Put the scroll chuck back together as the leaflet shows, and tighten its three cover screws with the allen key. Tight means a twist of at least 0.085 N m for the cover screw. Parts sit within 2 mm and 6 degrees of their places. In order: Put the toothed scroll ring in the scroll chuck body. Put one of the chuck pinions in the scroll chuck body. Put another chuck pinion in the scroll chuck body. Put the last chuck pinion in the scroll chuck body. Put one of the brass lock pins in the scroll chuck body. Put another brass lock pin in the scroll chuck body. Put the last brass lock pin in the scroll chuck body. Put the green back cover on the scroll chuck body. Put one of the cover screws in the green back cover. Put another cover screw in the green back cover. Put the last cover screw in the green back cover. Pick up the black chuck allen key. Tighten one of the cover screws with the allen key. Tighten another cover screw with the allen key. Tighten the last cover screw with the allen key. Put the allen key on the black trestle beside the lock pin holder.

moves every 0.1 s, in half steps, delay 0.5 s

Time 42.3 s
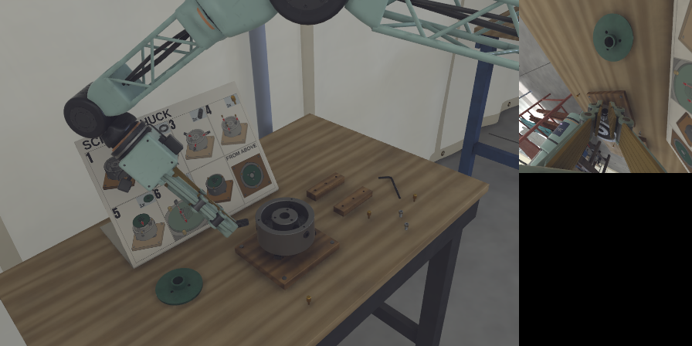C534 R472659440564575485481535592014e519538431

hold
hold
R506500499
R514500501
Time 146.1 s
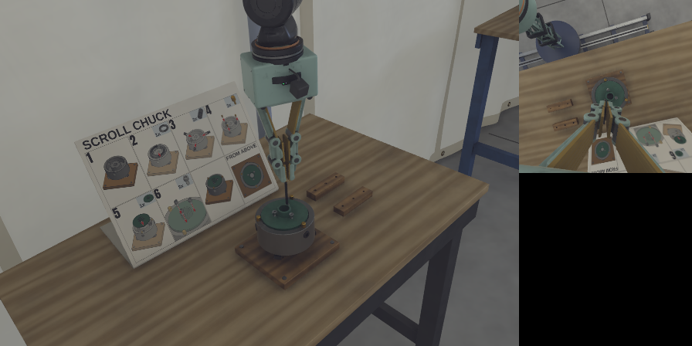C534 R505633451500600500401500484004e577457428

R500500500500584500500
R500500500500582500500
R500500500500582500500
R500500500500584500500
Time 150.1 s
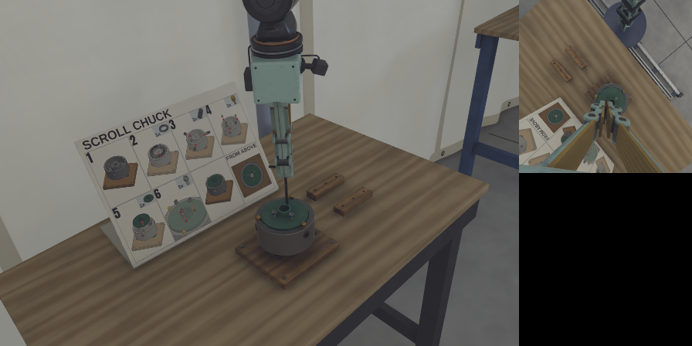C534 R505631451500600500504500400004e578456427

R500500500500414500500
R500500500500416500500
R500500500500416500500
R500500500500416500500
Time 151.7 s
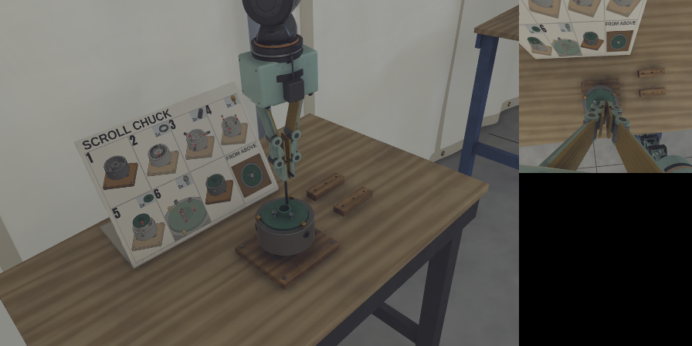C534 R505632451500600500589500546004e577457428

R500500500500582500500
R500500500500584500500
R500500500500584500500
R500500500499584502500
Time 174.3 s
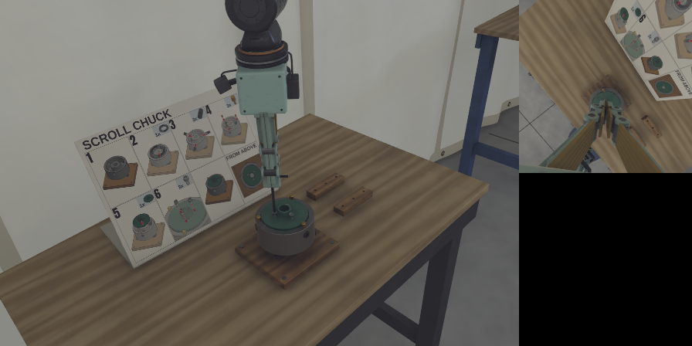C534 R498632445500600500507500600004e573459424

R500498500500426500500
R500500500500418500500
R500500500500416500500
R500500500500416500500
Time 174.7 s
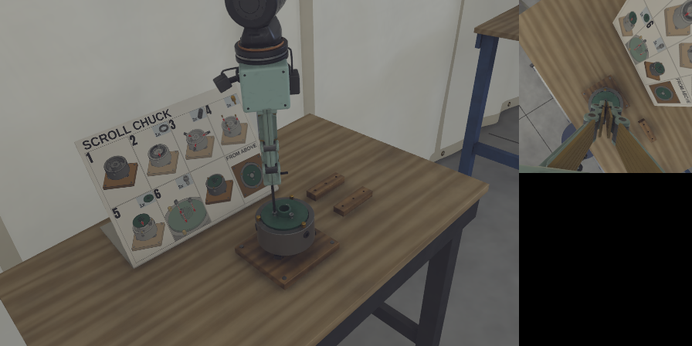C534 R498630445500600500488500599004e575458424

R500500500500416500500
R500500500500416500500
R500500500500416500500
R500500500500416500500
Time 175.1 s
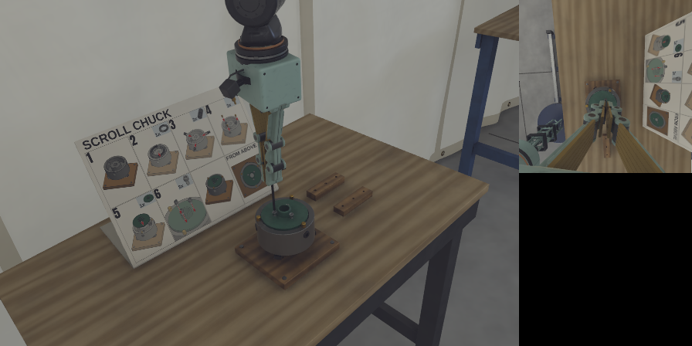C534 R499630445500600500437500578004e575458424

R500500500500416500500
R500500500500416500500
R500500500500416500500
R500500500500414500500
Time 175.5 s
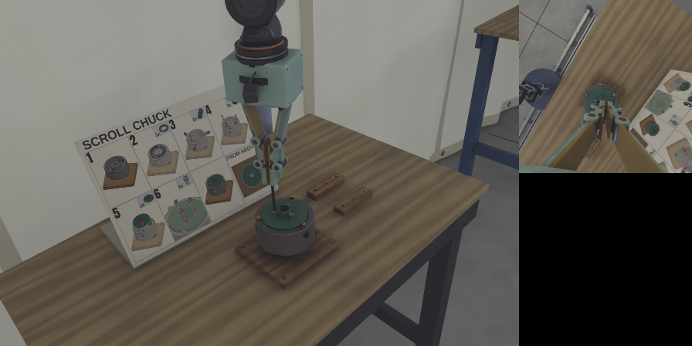C534 R499630445500600500404500527004e575458424

R500500500500414500500
R500500500500416500500
R500500500500416500500
R500500500500416500500
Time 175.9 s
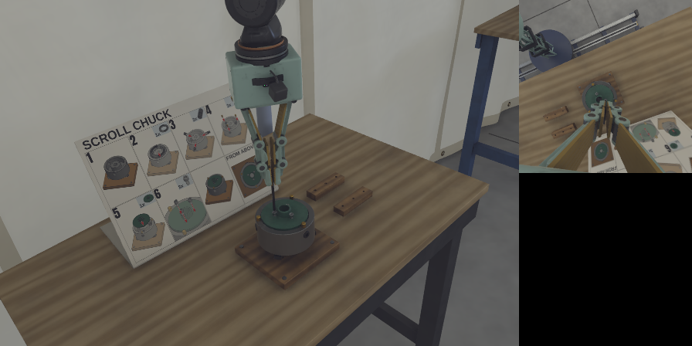C534 R499630445500600500406500467004e575458424

R500500500500416500500
R500500500500416500500
R499500502500414500500
R499500502500414500500
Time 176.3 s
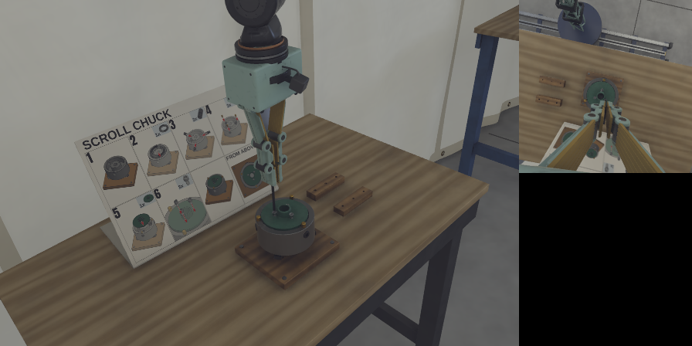C534 R499630445500600500442500418004e575458424

R500500500500416500500
R500500500500416500500
R500500500500416500500
R500500500500414500500
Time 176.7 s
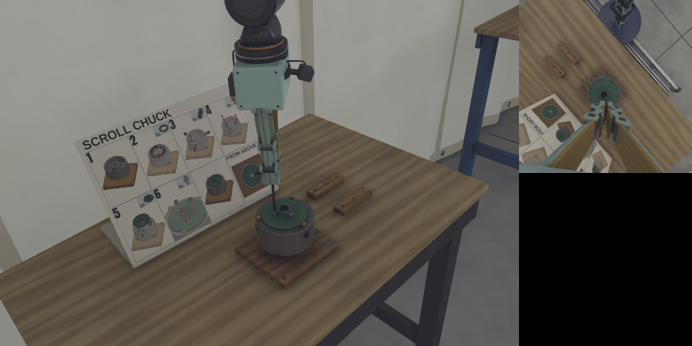C534 R498630445500600500500500400004e575458424

R500500500500416500500
R500498500500416500500
R500500500500416500500
R500500500500414500500
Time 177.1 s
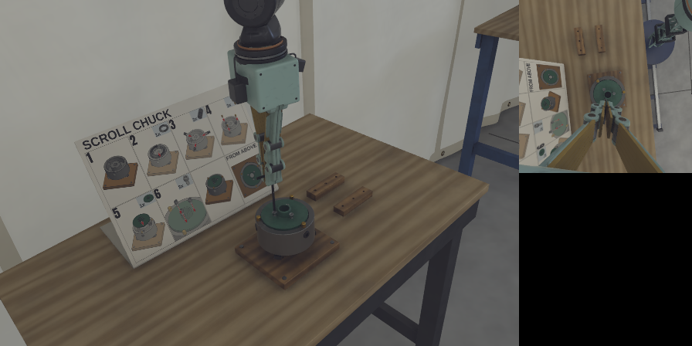C534 R498630445500600500558500418004e574458424

R500500500499414502500
R500500500499416502500
R502500501499416502500
R500502500500428500500
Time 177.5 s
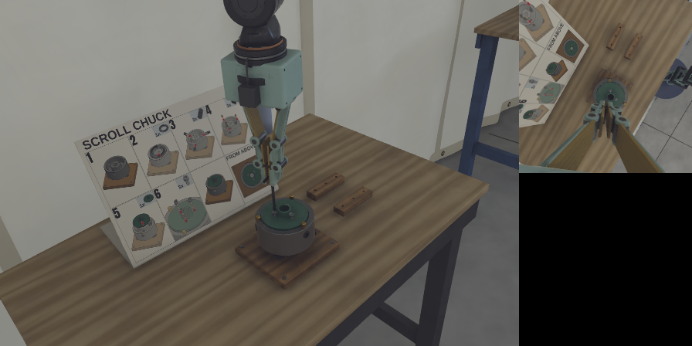C534 R498630445501600500594499466004e574458424

R500504500500450500500
R500508500500472500500
R500510500500488500500
R500508500500514500500
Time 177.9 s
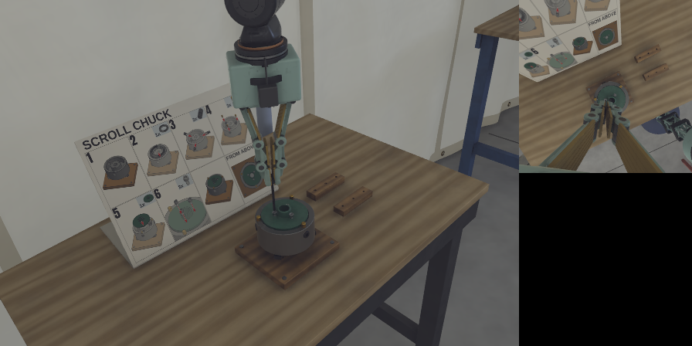C534 R498630445500600500596500527004e575458424

R500504500500550500500
R500502500500574500500
R500500500500582500500
R500500500500584500500
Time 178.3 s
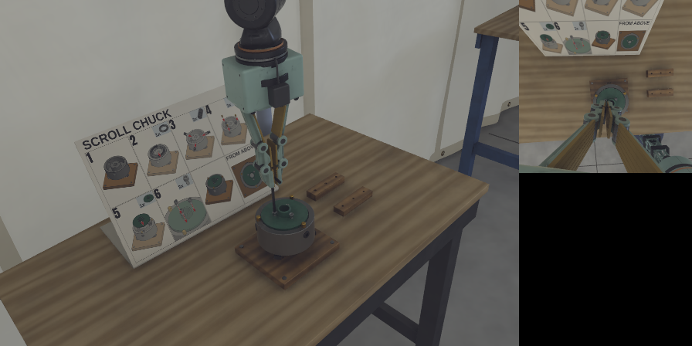C534 R498632445500600500586500551004e574458425

R500500500500584500500
R500500500500582500500
R500502500500582500500
R500500500500582500500
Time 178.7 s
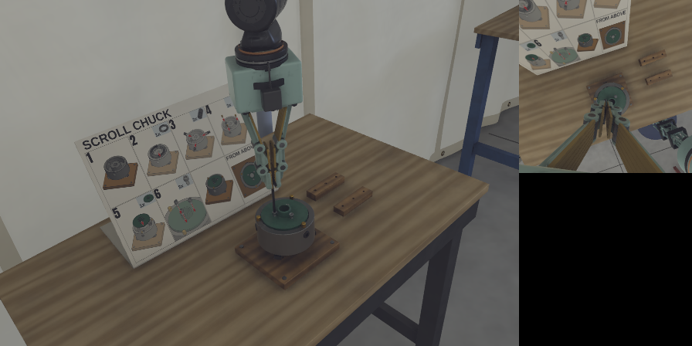C534 R498632445500600500600500508004e573459425

R500500500500584500500
R500500500500584500500
R500500500500582500500
R500500500500582500500
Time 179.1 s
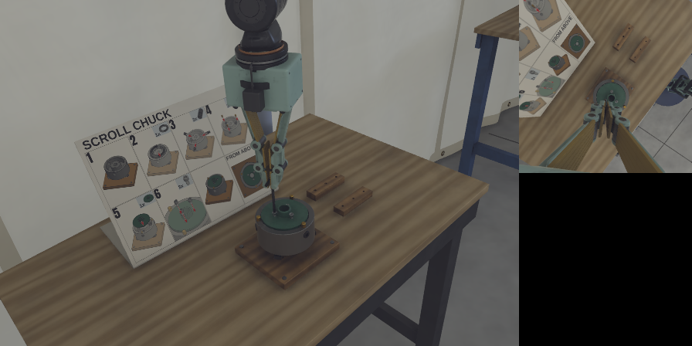C534 R498632445500600500586500450004e573459425

R500500500500584500500
R500500500500584500500
R500500500500584500500
R500500500500584500500
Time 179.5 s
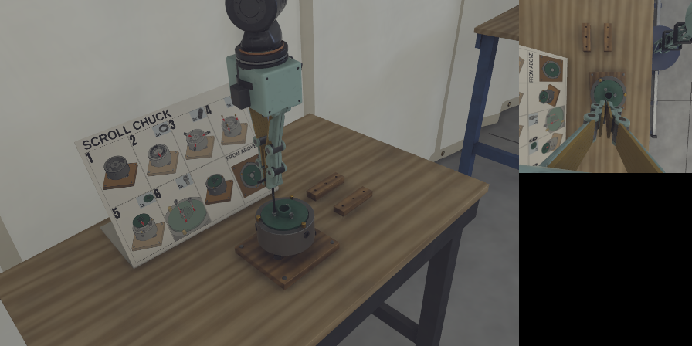C534 R498632445500600500543500410004e574459424

R500500500500582500500
R500500500500582500500
R500500500500584500500
R500500500500584500500
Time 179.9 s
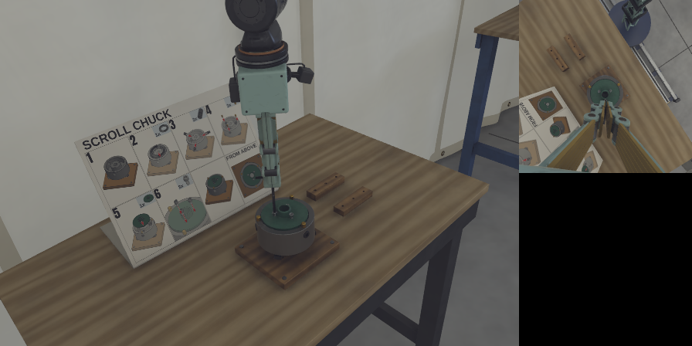C534 R499632445500600500483500401004e573459424

R500500500500584500500
R500500500500584500500
R500500500500584500500
R500500500500582500500
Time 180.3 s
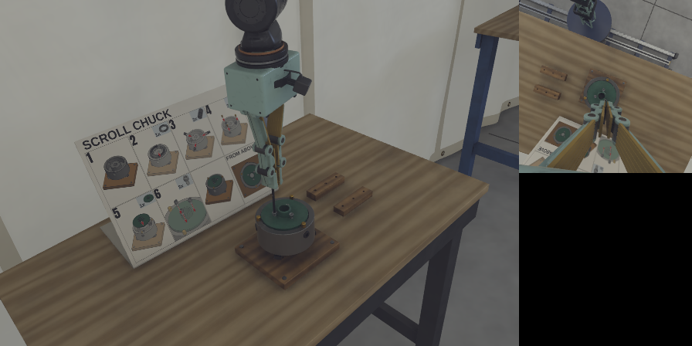C534 R499632445500600500430500428004e573459424

R500500500500582500500
R500500500500584500500
R500500500500584500500
R500500500500584500500
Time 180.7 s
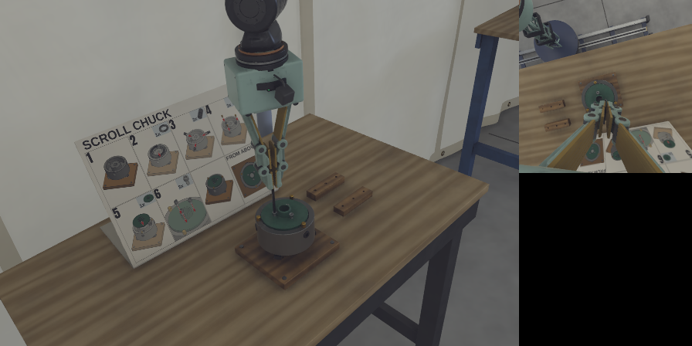C534 R498632445500600500402500481004e573459424

R502500501500584500500
R502500501500582500500
R500500500500582500500
R500500500500584500500
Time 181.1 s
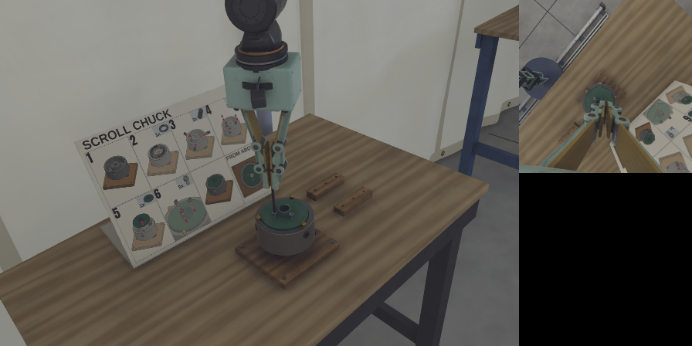C534 R498632445500600500409500540004e573459424

R500500500501584498500
R500500500500584500500
R500500500500568500500
R500500500500536500500
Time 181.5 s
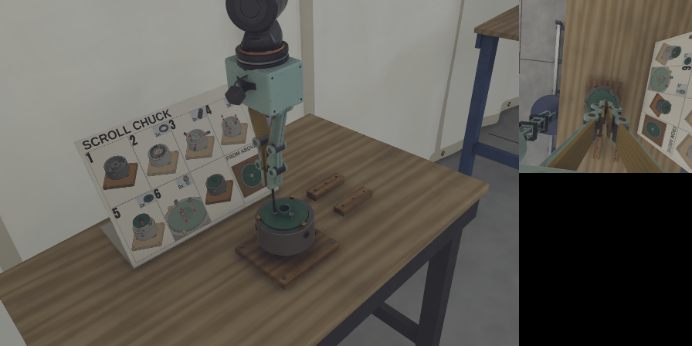C534 R499632445500600500448500585004e574459425

hold
hold
R502496501500492500500
R502490501500484500500
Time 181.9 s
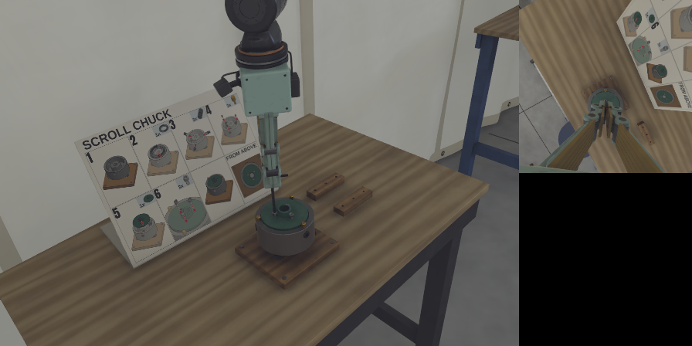C534 R498632445500600500502500600004e573459424

R500488500500474500500
R500490500500462500500
R500496500501442498500
R500498500500426500500
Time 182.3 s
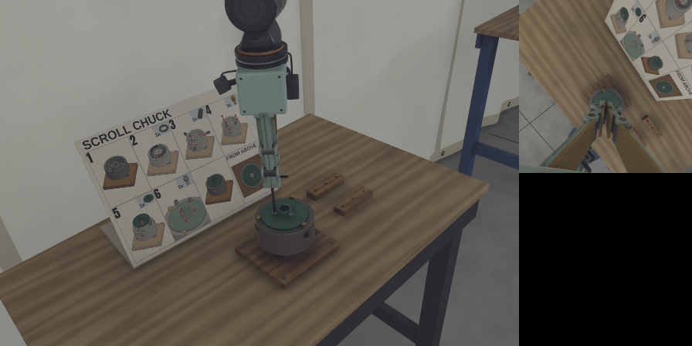C534 R498632445500600500505500600004e573459424

R498500499500418500500
R500500500500416500500
R500500500500416500500
R500500500500418500500
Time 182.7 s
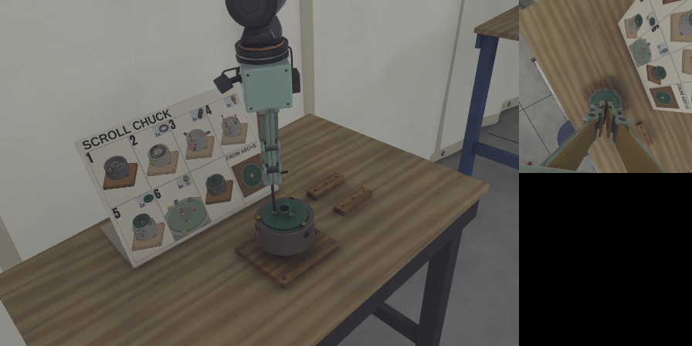C534 R499630445500600500477500597004e575458424

R500500500500416500500
R500500500500416500500
R500500500500416500500
R500500500500416500500
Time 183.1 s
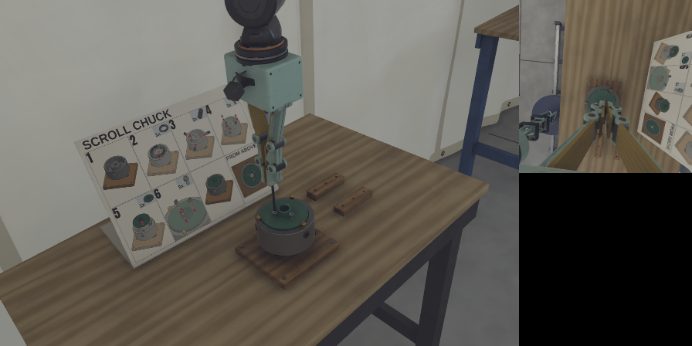C534 R499630445500600500426500567004e575458424

R500500500500416500500
R500500500500416500500
R500500500500414500500
R500500500500414500500
